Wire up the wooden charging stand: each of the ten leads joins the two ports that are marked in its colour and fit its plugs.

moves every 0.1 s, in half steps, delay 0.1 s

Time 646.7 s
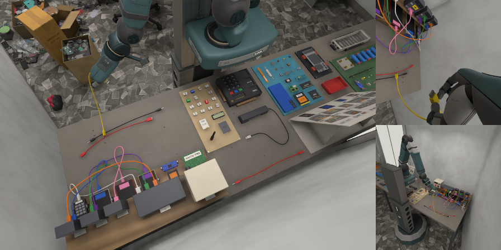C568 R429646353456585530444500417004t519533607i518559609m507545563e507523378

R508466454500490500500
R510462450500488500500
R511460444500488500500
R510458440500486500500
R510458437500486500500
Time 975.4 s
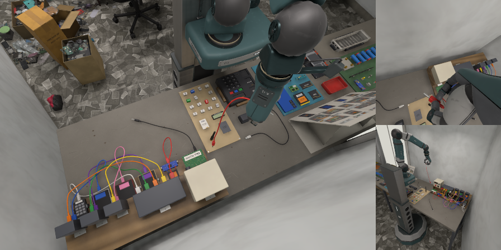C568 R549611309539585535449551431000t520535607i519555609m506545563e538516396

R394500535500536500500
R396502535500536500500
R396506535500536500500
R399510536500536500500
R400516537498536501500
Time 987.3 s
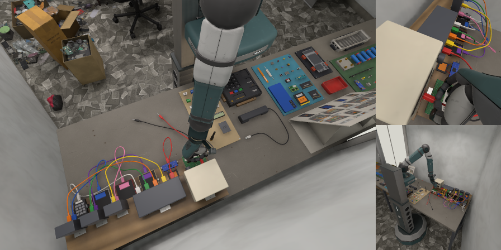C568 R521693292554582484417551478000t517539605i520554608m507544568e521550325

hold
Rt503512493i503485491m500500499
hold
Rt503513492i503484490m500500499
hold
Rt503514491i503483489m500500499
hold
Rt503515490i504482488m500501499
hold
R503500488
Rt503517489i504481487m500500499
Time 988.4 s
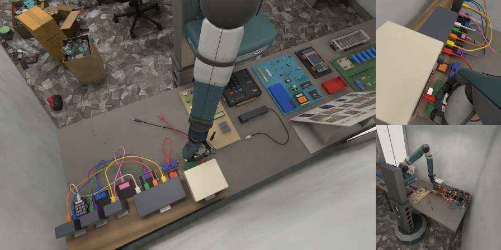C568 R522693292554582484417551478000t517539605i519554608m507545565e521550325

R503500488500500500500
Rt504518488i505480486
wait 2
R502500489t504519487i505479485m500500499
R500500490498500501500
R498500491t504520486i505478483
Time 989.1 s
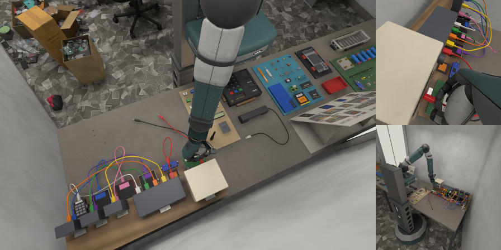C568 R522693292554582484417551478000t516539606i519554608m507545564e521549325

R498500494
hold
hold
R499500496t504519487i505480485
R500500500500498500500t502510494i502490492m500499504
Rt502498500i500503498m499499509
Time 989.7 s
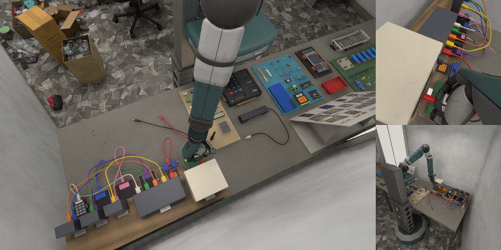C568 R521693292554583484417550478000t517539606i519554609m507544564e521549325

Rt501493502i499508499m499499509
Rt500492502i498509500
R498496501500498500500t500492502
R496478511501494502500t500497500i499502501m500500502
R490462523505488504500t500500499
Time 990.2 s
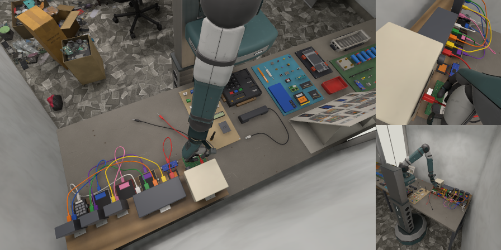C568 R521691292554583485417550476007t517531607i518563608m506543573e521547327

R486462525509478506500i500499500
R485474524512470506500
R487484520512468506500t500501500
R488490517511466504500
R489492516511464504500
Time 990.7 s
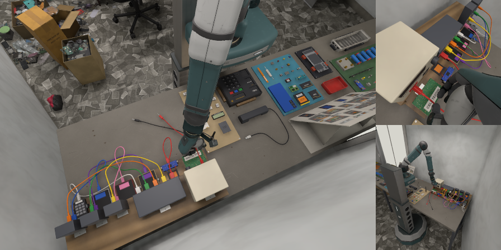C568 R517685299550586507423549459005t517532607i518562608m506543574e519541333

R490494517511464504500
R489496516511466502500
R488496514511466502500
R490498513511464502500
R490498513508464501500
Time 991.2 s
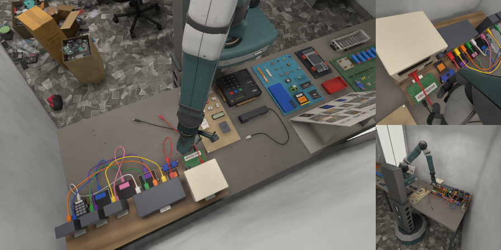C568 R514683305541585532439552441005t517532607i518562608m506543574e517540334

R490498513508464501500
R490500513510464500500
R490500513509464498500
R490500513509466498500
R488502514509466498500
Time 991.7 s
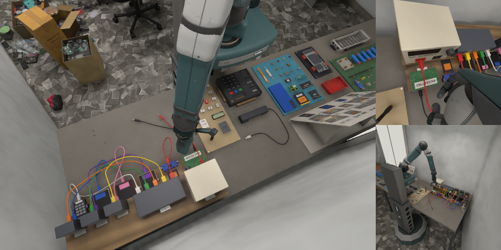C568 R510683309528582550461557428005t517532607i518562608m506543574e516541334

R488502514509464496500
R488502511509464496500
R488502511508464497500
R490504513506464495500
R488504511506464495500
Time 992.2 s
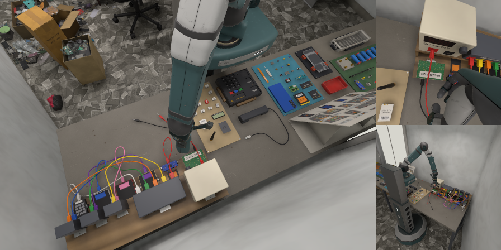C568 R507684313511577563489564424005t517532607i518562608m506543574e514543333

R487504510508466494500
R488504511508466494500
R488506511505464494500
R488506511505464494500
R488504511507464492500
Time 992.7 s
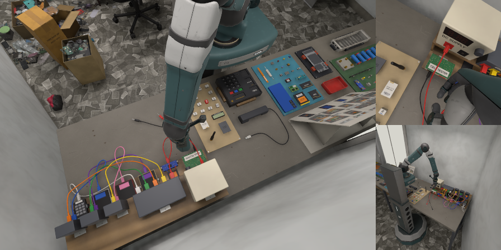C568 R503685316493573568518568429005t517532607i518562608m506543574e511546331

R488504511506466491500
R488506511506466491500
R490506513504464489500
R488504511504464489500
R488504511504466489500
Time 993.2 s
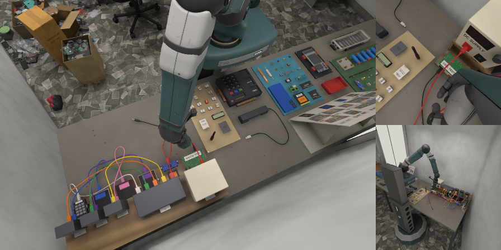C568 R498686319477571566547568444005t517532607i518562608m506543574e509549330

R488506511504466489500
R488506511503466488500
R490504513505466486500
R490504513505466486500
R488506511502468486500
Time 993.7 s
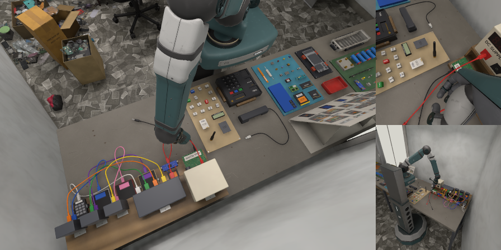C568 R495688322465572559570563465005t517532607i518562608m506543574e506551329

R488506511502468486500
R488504514501466484500
R488504514502466483500
R488504511502468483500
R488506511500468483500
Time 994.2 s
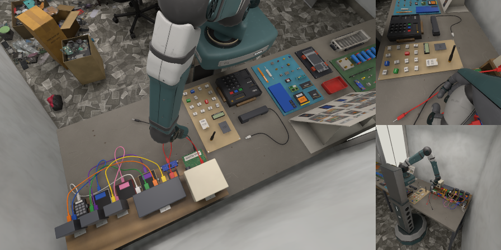C568 R491689326459577548586551490005t517532607i518562608m506543574e503554329

R490506513500468483500
R488504514500470480500
R487504512500470480500
R487504512497470480500
R488506511497470480500
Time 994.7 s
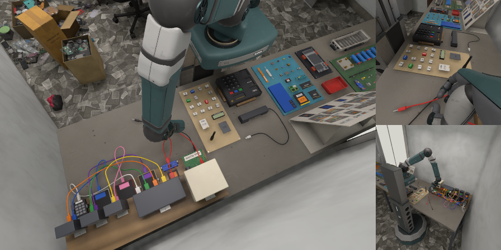C568 R487691329462585535592535516005t517532607i518562608m506543574e499556330

R490506513497470480500
R488504514496472478500
R485504514496472478500
R487504512495472476500
R488506514495474476500
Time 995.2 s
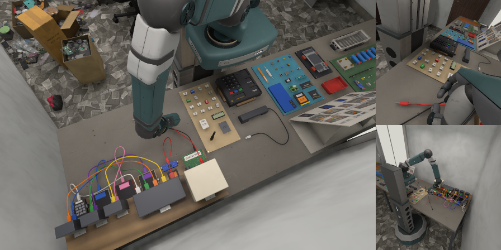C568 R484693332473594523590516541005t517532607i518562608m506543574e494558332

R487506512495476476500
R488504511493476478500
R488504511492476479500
R488504511492480479500
R493502508495488486500
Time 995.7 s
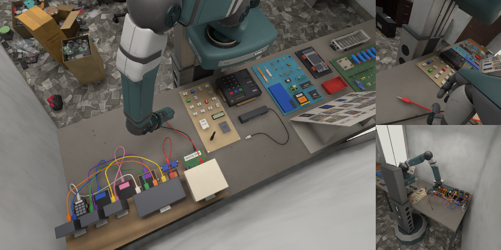C568 R481694335490599512581501559005t517532607i518562608m506543574e488561335

hold
hold
hold
hold
R495520514500504500500t500496500i500503500
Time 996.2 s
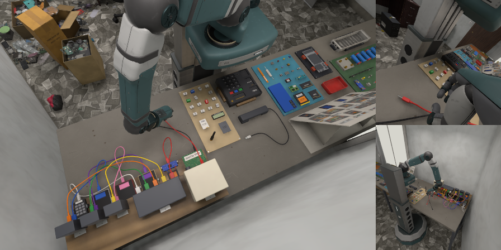C568 R481694336492599511580500561005t517532607i518562608m506543574e488561335

R490544527500510500500
R488558537500514500500t500497500
R487564542500514500500
R488566541500514500500
R490564537500514500500
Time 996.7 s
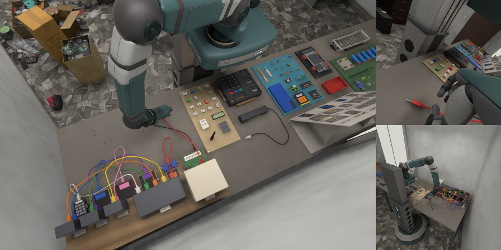C568 R477710345494599512586499551010t517529607i518565608m506543574e477573338

R493558528501512502500
R496550518
R499538508498502501500
R500526503
R500514500500500500500
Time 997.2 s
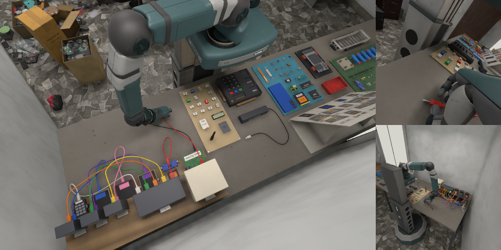C568 R476722350494599512589500546010t517529607i518565608m506543574e472584340

hold
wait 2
Rt500505500i500494500
hold
hold
Ri501494500
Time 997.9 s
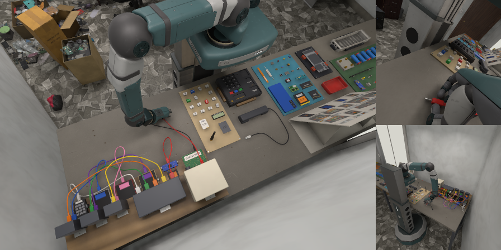C568 R476722350494599512589500546004t517533607i518560609m506543574e472585340

Rt500501500i501494500
Rt500497500
Rt500499499i500499498
Rt500502498i500498497m500500498
Rt501506497i501497497m500500497
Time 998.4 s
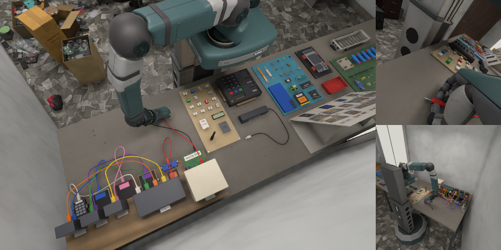C568 R476722350494599512589500546003t517532607i519556608m506543574e472585340

Ri501496498
Rt501505498i501495498m500500497
Rm500500497
Ri501494498m500500497
Rt500505498m500500497
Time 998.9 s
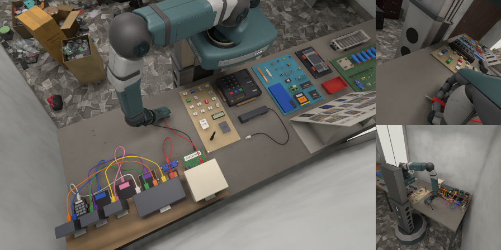C568 R476722350494599512589500546000t518535606i519556608m506543570e472585340

Rm500500497
hold
R504498499m500500497
R512492499500498500500
R519492498500496500500
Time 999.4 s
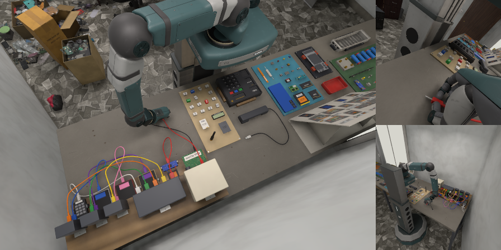C568 R477722350494599512589500546000t518534606i519555608m506543566e473584339

R522500499500494500500m500501498
R517508500504500502500
R508506501511510504500
R502502499516520508500
R499502498519522508500
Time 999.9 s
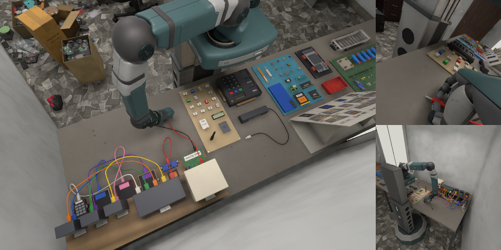C568 R481722350492598518590499544000t518534606i519555608m506544563e475585336

R500502500520522507500
R500500500520522507500
R500500500523522508500
R499500498523522508500
R499500498524522505500
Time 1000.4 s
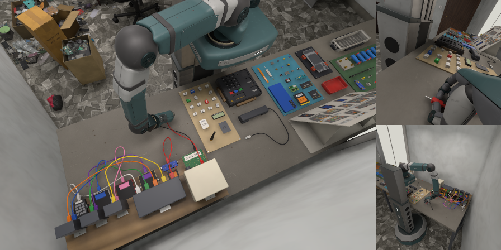C568 R481722350491592539597500523000t518534606i519555608m506544563e475591334

R500502500525520504500
R500502500522518503500
R500502500521516502500
R500500500511508502500
R500500500493496500500
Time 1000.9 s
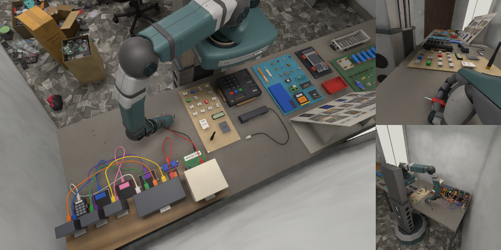C568 R481722351496581558600500507000t518534606i519555608m506544563e475597334

R500500500482488499500
R501500502480486497500
R500498500485488496500
R499498498492494499500
R500500500
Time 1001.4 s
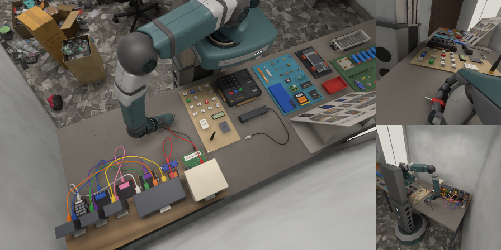C568 R481722351492588547599500517000t518534606i519555608m506544563e475592334

hold
hold
Rt500503499i500497498
Rt500499500i500499500
Rt500498500i500502500
Rt500496500i500505500
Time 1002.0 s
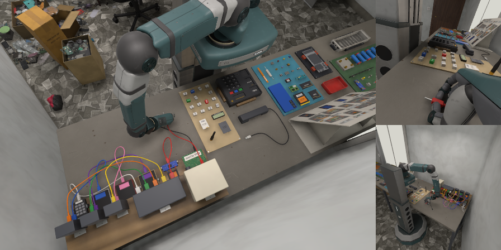C568 R480722351492588546599500517002t518533606i519556609m506544563e475592334

Rt499491500i499512499m500499503
Rm500500506
Rt499497500i498507499m500500506
Rt500501500i499502500m500500506
R500498500497498500500m500500505
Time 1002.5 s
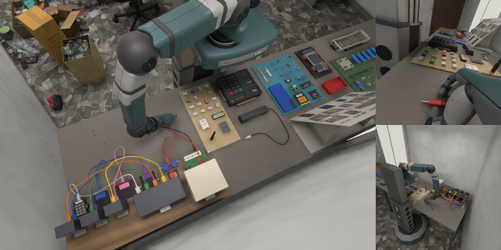C568 R480722351492588546599500517014t517526606i518567607m506544570e475592334

R500498500493494498500m500500504
R502496499488490497500i500499500m500500503
R502494499486486498500
R502494499489490498500
R500498500
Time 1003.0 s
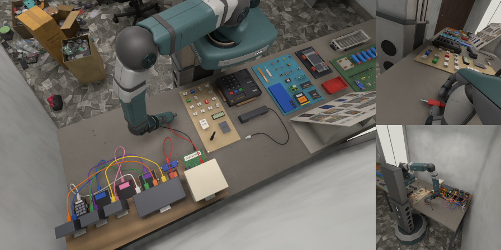C568 R481721350490592537597500525013t517527606i518567608m506543574e475588335

R500500500499498498500
R500500500
hold
R500500500497498500500t500502499i500498499
R498500501490492497500t500507497i501493497m500500498
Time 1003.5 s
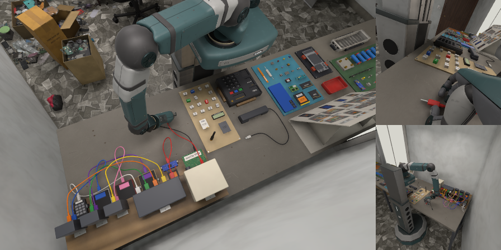C568 R480721350490593535596500527012t517528606i518566608m506543574e475588335

R498500504485486494500t500503499i500497499m500500499
R496500505482484493500t501508497i502492497m500500498
R497500502482484493500t500500501i500499501m500500501
R497500502485484494500t501505499i501494498m500500498
R498502501489488496500t500495503i499505503m500500502
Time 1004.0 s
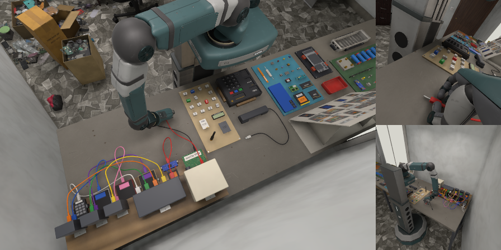C568 R480722350492598520591499540003t518534605i519560606m506543573e474585337

R500504503492492499500
R500504503494494499500
R500502500
hold
hold
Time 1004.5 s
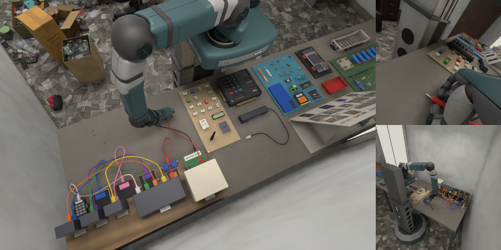C568 R480722350492599515590500544009t518530607i518564608m506543574e474585338

hold
hold
hold
Rt500504500i500496500
Rt500505500i500495500
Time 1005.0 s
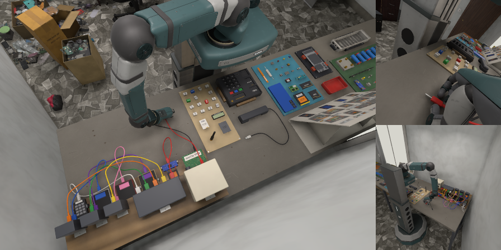C568 R480722350492599515590500544009t518530607i518564608m506543574e474585337

Ri501494500
Ri501494500
Ri501494500
Rt500501500i501494500
Rt500499499i500499499
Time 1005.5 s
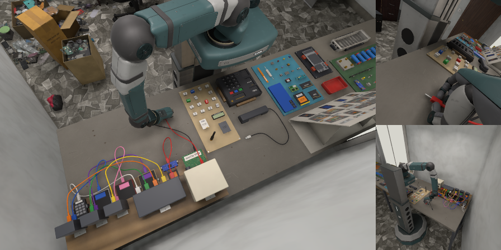C568 R480722350492599515590500544001t518534607i519556609m506543574e474585337

Rt500502498i500498497m500500498
Rt500504497i500496496m500500497
hold
Rt501505498i501494498m500500497
R500500500507508502500m500500497
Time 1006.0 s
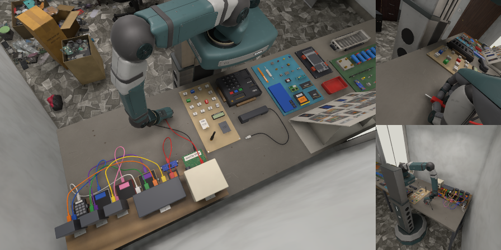C568 R480722350492599515590500544000t518535606i519556608m506543571e474585337

R500500500515518506500i501494497m500500497
R499500498520524507500t500505498m500500497
R500500500523526508500
R500500500525526506500m500500497
R499502498525524506500
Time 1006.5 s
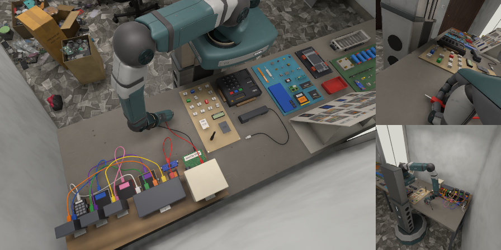C568 R479722351491593536597500525000t518535606i519555608m506544567e474589336

R499502498526522505500m500500497
R500502500526522505500
R500500500525520504500
R500500500524516502500m500501498
R500502500508506501500
